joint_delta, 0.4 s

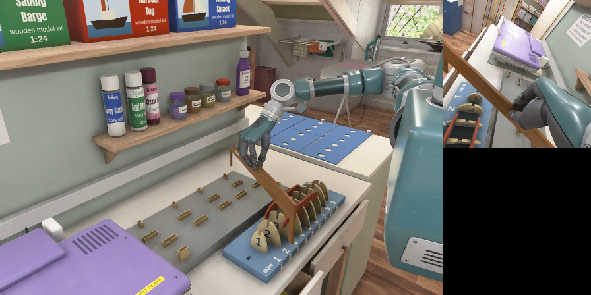R joints 88 86 -99 106 122 -55 -50, 438 -300 235, -8 11 -99, 53 85 5, 0, tips 17 38 125, 20 55 127, 4 52 124, -12 48 122, -29 59 109. Torso joints 865. Base. Camera 146 503 686, 41 -81 -42, -89 -45 0

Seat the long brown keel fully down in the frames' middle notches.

R495470499434576375296501t499524490i500490496m500497499r501497498l500499500 T504 B500500500
